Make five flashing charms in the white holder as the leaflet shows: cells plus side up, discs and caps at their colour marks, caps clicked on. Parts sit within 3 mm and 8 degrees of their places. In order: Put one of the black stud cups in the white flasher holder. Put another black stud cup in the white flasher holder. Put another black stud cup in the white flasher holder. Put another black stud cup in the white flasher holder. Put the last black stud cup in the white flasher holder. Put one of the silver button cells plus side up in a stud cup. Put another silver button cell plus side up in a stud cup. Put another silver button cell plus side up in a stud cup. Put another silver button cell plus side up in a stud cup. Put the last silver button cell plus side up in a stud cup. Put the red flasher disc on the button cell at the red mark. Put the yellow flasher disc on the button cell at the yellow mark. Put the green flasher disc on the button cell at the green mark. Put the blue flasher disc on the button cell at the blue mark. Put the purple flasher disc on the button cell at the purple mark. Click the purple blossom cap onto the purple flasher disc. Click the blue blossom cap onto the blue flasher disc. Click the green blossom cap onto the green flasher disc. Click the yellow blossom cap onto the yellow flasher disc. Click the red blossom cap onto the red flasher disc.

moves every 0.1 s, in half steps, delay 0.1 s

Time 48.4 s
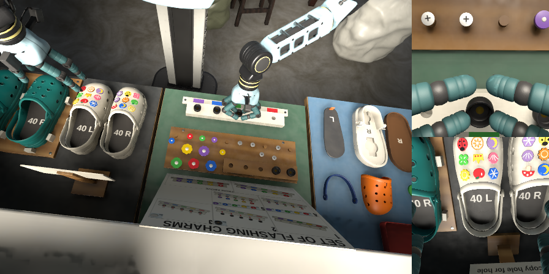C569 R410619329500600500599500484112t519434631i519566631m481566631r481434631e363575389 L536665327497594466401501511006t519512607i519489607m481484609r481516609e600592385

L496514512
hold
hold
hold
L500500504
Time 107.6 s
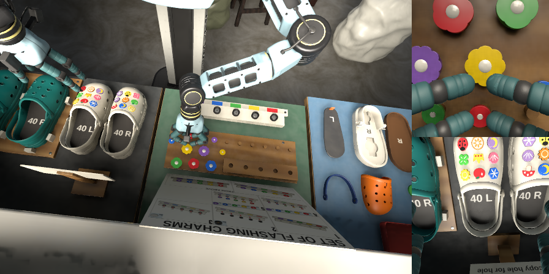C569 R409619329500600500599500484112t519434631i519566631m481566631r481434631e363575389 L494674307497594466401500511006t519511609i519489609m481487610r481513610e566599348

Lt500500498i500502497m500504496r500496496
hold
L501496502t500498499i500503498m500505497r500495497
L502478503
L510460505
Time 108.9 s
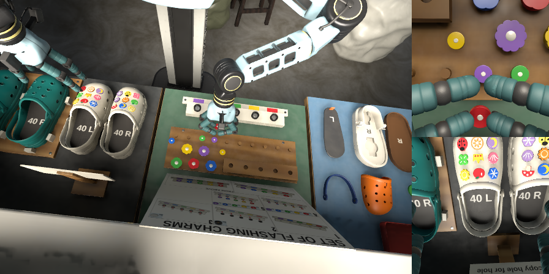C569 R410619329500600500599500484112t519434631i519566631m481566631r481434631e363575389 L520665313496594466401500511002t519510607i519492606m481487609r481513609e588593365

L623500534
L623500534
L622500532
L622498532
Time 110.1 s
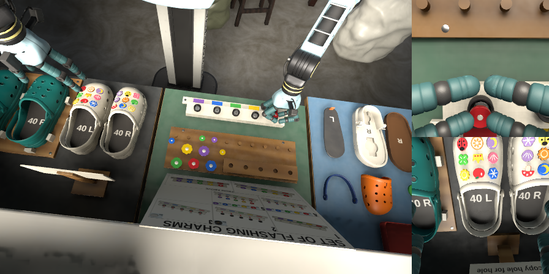C569 R410619329500600500599500484112t519434631i519566631m481566631r481434631e363575389 L570668326496594466401500511002t519510607i519492606m481487609r481513609e604588408

hold
hold
L498498501
L497498502
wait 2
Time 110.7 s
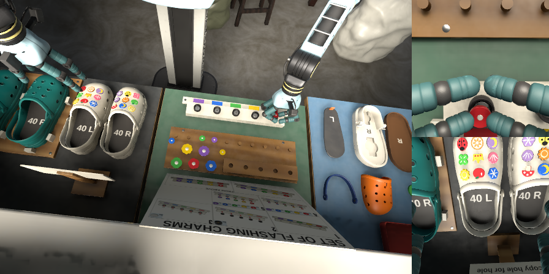C569 R410619329500600500599500484112t519434631i519566631m481566631r481434631e363575389 L570668326497594466401500511002t519510607i519492606m481487609r481513609e604588408

hold
L498500501
L499504498
L499506498
L500508500
L499504503
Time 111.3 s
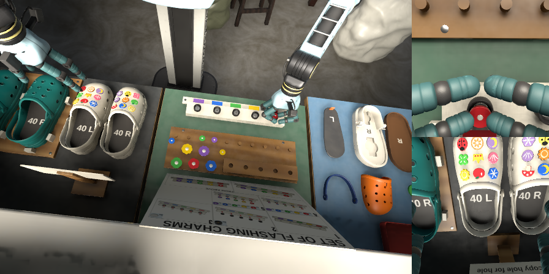C569 R410619329500600500599500484112t519434631i519566631m481566631r481434631e363575389 L570669325497594466401500511002t519510607i519492606m481487609r481513609e604589408

hold
hold
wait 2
L498496501t500502501i500497501m500503498r500498498
Lt500506502i500492503m500497500r500503500
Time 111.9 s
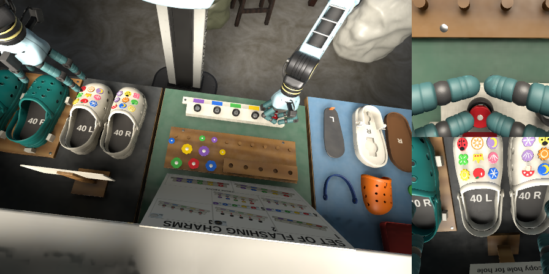C569 R410619329500600500599500484112t519434631i519566631m481566631r481434631e363575389 L570669325497594466401500511002t519510607i519492606m481487609r481513609e604589407

Lt500509502i500489503m500494500r500506500
Lm500493500r500507501
L499498503r500504501
Lm500498500
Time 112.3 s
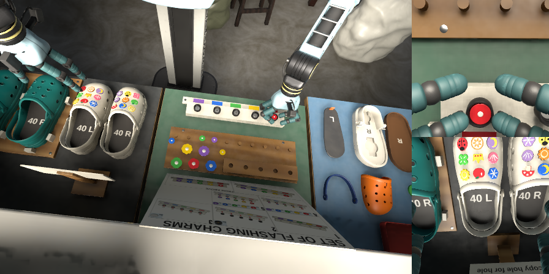C569 R410619329500600500599500484112t519434631i519566631m481566631r481434631e363575389 L570669325497594466401500511019t519518609i519483609m481483609r481518609e604589407

L499496503
L498486501
L491476496
L462478476497500499500
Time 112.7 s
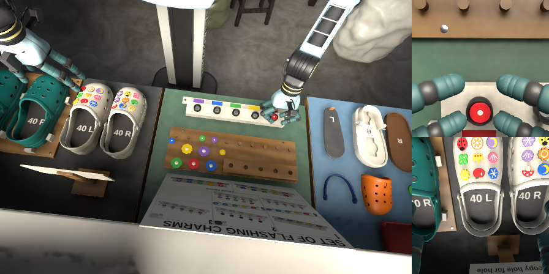C569 R410619329500600500599500484112t519434631i519566631m481566631r481434631e363575389 L570668325497594466401500511022t519520609i519481609m481481609r481519609e604588408

L430486453494500501500
L405494438491500501500
L395496430489500502500
L392498432489500502500
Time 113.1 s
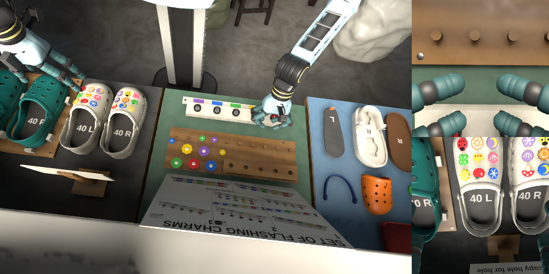C569 R410619329500600500599500484112t519434631i519566631m481566631r481434631e363575389 L558666317496593463401501511022t519520609i519481609m481481609r481519609e603589399

L392498432488500503500
L393498434488500503500
L393496431487500501500e446508395
L393500431487502501500
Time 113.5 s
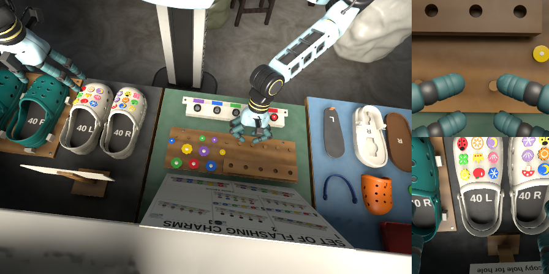C569 R410619329500600500599500484112t519434631i519566631m481566631r481434631e363575389 L543666307496591459401500511022t519520609i519481609m481481609r481519609e598592380

L398508435487500501500
L422522451489500502500
L449530470491500501500
L477524488
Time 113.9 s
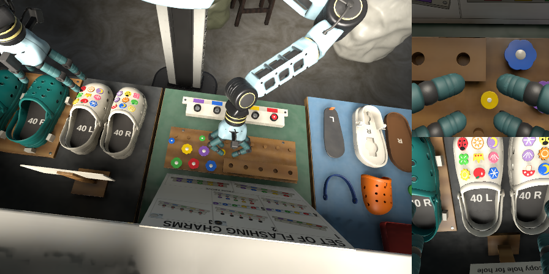C569 R409619329500600500599500484112t519434631i519566631m481566631r481434631e363575389 L525667295495588453401501511022t519520609i519481609m481481609r481519609e587594364

L492514498
hold
hold
hold
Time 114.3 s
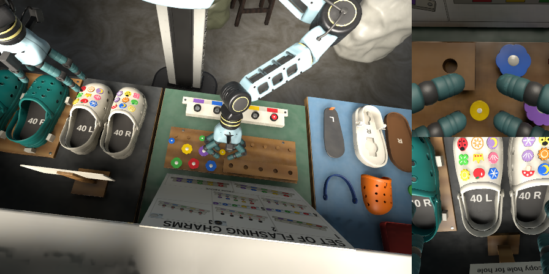C569 R410619329500600500599500484112t519434631i519566631m481566631r481434631e363575389 L522670293495587451401501511022t519520609i519481609m481481609r481519609e584596361

hold
L501498502
L503498501
hold
L503498501
hold
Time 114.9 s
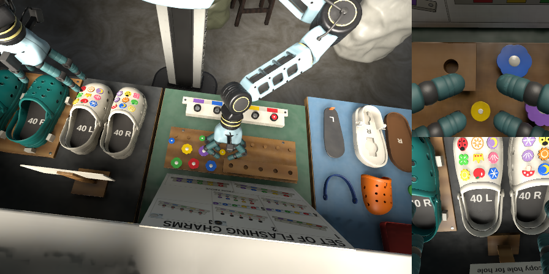C569 R409619329500600500599500484112t519434631i519566631m481566631r481434631e363575389 L523670293495587451401501511022t519520609i519481609m481481609r481519609e584596361

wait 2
L499510503
L499520503
L499526503
L499522503
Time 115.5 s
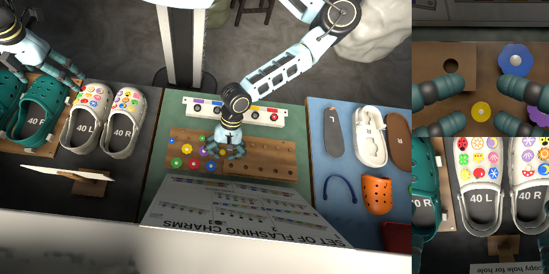C569 R409619329500600500599500484112t519434631i519566631m481566631r481434631e363575389 L523672293495587451401501511022t519520609i519481609m481481609r481519609e584596361

L499514503
L499506503
hold
hold
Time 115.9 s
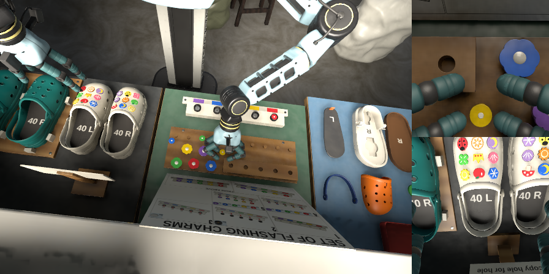C569 R410619329500600500599500484112t519434631i519566631m481566631r481434631e363575389 L523675293495587451401501511022t519520609i519481609m481481609r481519609e584597361

hold
Lt500495500i500505500m500505500r500495500
L498500501
Lt500495500i500505500m500505500r500495500
Lt500495500i500505500m500505500r500495500
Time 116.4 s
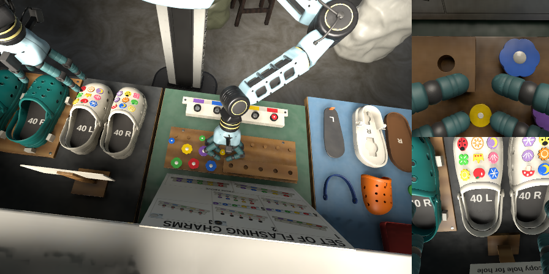C569 R409619329500600500599500484112t519434631i519566631m481566631r481434631e363575389 L523675293495587451401501511016t519516609i519484609m481484609r481516609e584597361

L501500502t500495500i500505500m500505500r500495500
Lt500500499i500501500m500501500r500499500
Lt500500499i500501498m500502498r500498498
Lt500499498i500502497m500504496r500496496
hold
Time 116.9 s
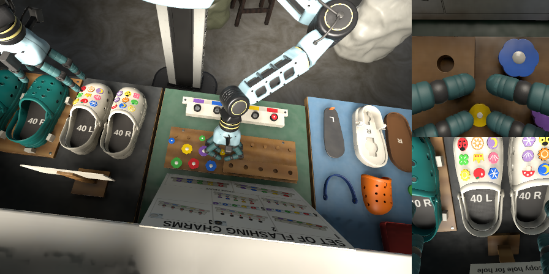C569 R409619329500600500599500484112t519434631i519566631m481566631r481434631e363575389 L523675293495587451401501511007t519512608i519488609m481487610r481513610e583598361

L501496502t500498499i500503499m500505497r500494497
L502476503
L505454509
L525440530r500495497
L547444556
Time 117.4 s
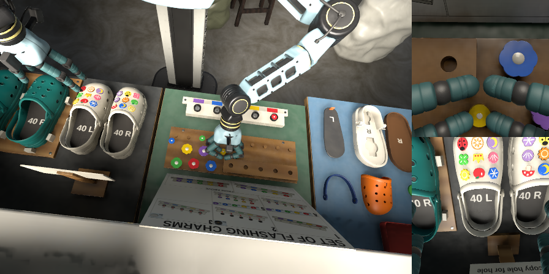C569 R410619329500600500599500484112t519434631i519566631m481566631r481434631e363575389 L523672294495587451401501511002t519510607i519492606m481486609r481512609e584596362

L568462578
L578480588
L583494595
L583498595
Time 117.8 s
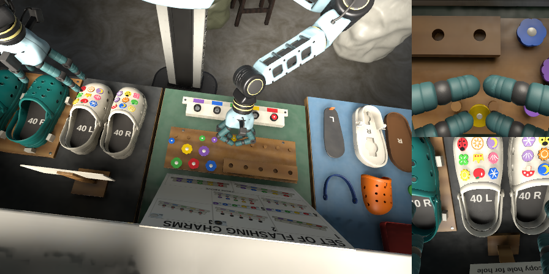C569 R409619329500600500599500484112t519434631i519566631m481566631r481434631e363575389 L531665303495587450401501511001t519510607i519492606m481486609r481512609e595593374

L584500597
L582504593
L567510577e518484608
L547516556e509490574
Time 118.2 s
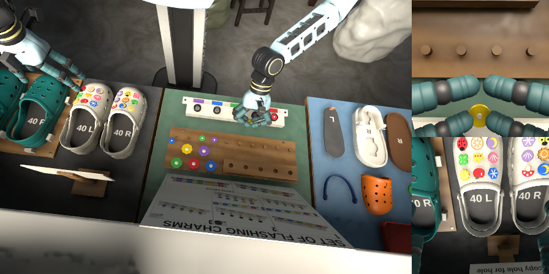C569 R410619329500600500599500484112t519434631i519566631m481566631r481434631e363575389 L547665320495587450401501511001t519510607i519492606m481486609r481512609e603590396

L525514530e504498537
hold
hold
hold
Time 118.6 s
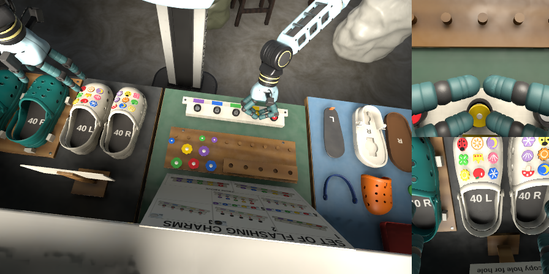C569 R410619329500600500599500484112t519434631i519566631m481566631r481434631e363575389 L553667327495587450401501511001t519510607i519492606m481486609r481512609e604589405

hold
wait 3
L498500501
hold
hold
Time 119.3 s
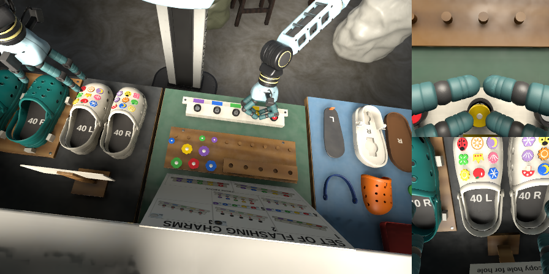C569 R410619329500600500599500484112t519434631i519566631m481566631r481434631e363575389 L553667327495587451401501511001t519510607i519492606m481486609r481512609e604589405

L499500503
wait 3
L499502503
L499504503
L499506503
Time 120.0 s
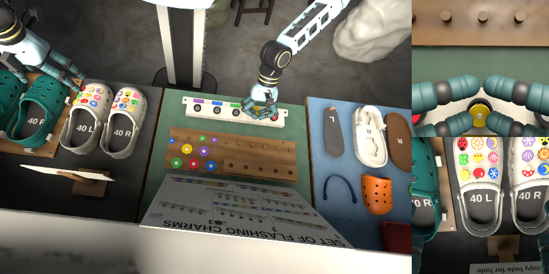C569 R410619329500600500599500484112t519434631i519566631m481566631r481434631e363575389 L553667327495587451401501511001t519510607i519492606m481486609r481512609e604589405

L499506503
hold
hold
hold
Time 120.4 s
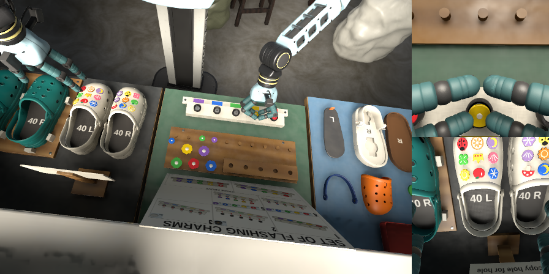C569 R410619329500600500599500484112t519434631i519566631m481566631r481434631e363575389 L553669328495587451401501511001t519510607i519492606m481486609r481512609e604589405

L498498501
L498496501t500502501i500497501m500503498r500498498
Lt500507502i500492502m500498499r500503499
Lt500509502i500490502m500494500r500507500
Li500491502
Lt500504501
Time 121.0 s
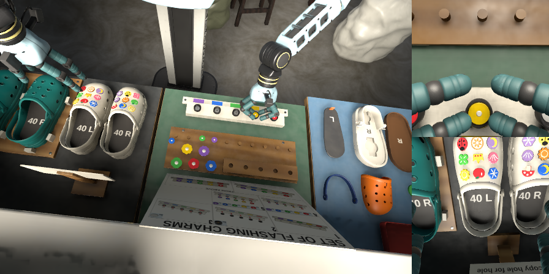C569 R410619329500600500599500484112t519434631i519566631m481566631r481434631e363575389 L553668327495587451401501511016t519517609i519484608m481484608r481516609e604589405

Lt500502500
L500496500
L498486501
L492476498
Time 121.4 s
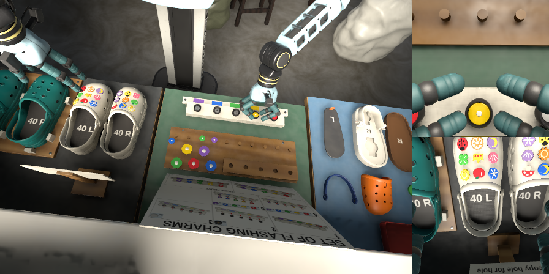C569 R410619329500600500599500484112t519434631i519566631m481566631r481434631e363575389 L553668327495587451401501511023t519520609i519481609m481481609r481519609e604589405

L463480485503500501500
L431488467507500500500
L405498454509500499500
L396500450511500498500
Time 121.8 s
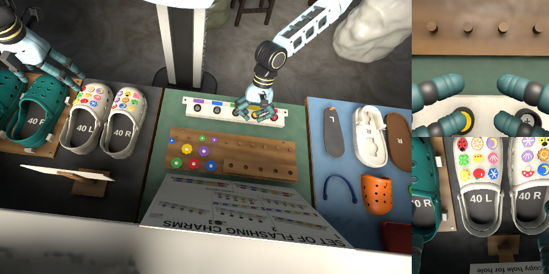C569 R410619329500600500599500484112t519434631i519566631m481566631r481434631e363575389 L546665324495588453401500511023t519520609i519480609m481481609r481519609e603590399

L394500452511500498500
L393500454509500499500e437512372
L393500454509500499500e428508380
L395500453509500499500e420506389
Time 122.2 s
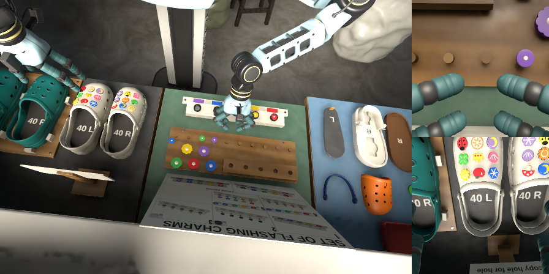C569 R410619329500600500599500484112t519434631i519566631m481566631r481434631e363575389 L528666315496591459401500511023t519520609i519480609m481481609r481519609e596593376

L395502453509500499500e412508399
L399506456509500499500e410508412
L421518466509500499500
L446524476
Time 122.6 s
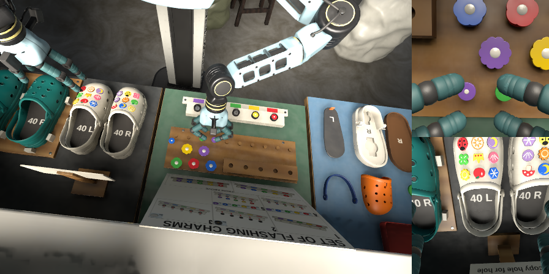C569 R409619329500600500599500484112t519434631i519566631m481566631r481434631e363575389 L510667307497593464401501511023t519520609i519480609m481481609r481519609e581594358

L472522489
L489512497501502502500
hold
hold
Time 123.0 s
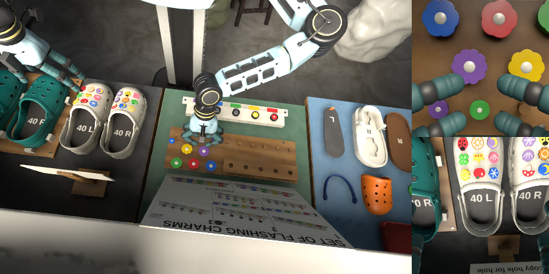C569 R409619329500600500599500484112t519434631i519566631m481566631r481434631e363575389 L505670305497594467401501511023t519520609i519480609m481481609r481519609e574596352

hold
L503506501
L503512501
L503518501
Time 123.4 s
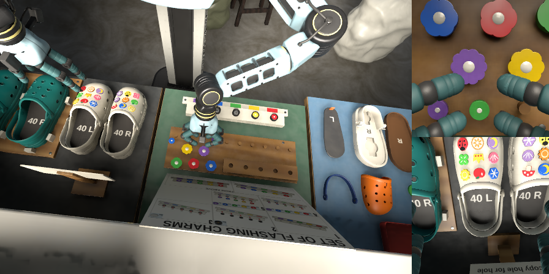C569 R409619329500600500599500484112t519434631i519566631m481566631r481434631e363575389 L505671305496594467401500511023t519520609i519480609m481481609r481519609e574596353

L501518502
L501514502
hold
hold
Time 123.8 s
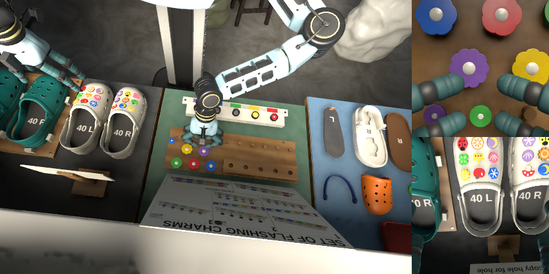C569 R409619329500600500599500484112t519434631i519566631m481566631r481434631e363575389 L505674305496594467401500511023t519520609i519480609m481481609r481519609e573597352

hold
L499500503t500495500i500505500m500505500r500495500
hold
Lt500495500i500505500m500505500r500495500
Lt500495500i500505500m500505500r500495500
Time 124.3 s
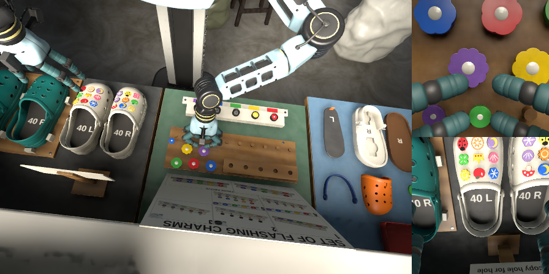C569 R409619329500600500599500484112t519434631i519566631m481566631r481434631e363575389 L505674305496594467401500511016t519516609i519483609m481484609r481516609e573597352

Lt500495500i500505500m500505500r500495500
Lt500499500i500501500m500501500r500499500
Lt500500499i500502498m500503498r500497498
Lt500499498i500503497m500505496r500495496
hold
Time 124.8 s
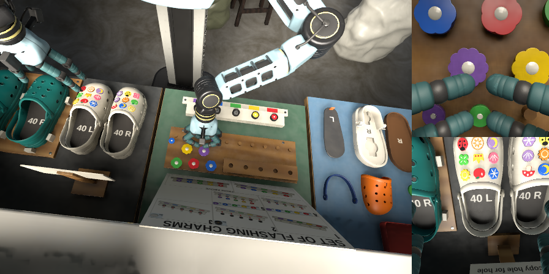C569 R409619329500600500599500484112t519434631i519566631m481566631r481434631e363575389 L505674305496594467401500511006t519511608i519489608m481487609r481513609e573597352

L501498502
L502480503
L507460508
L526450524
L549456543
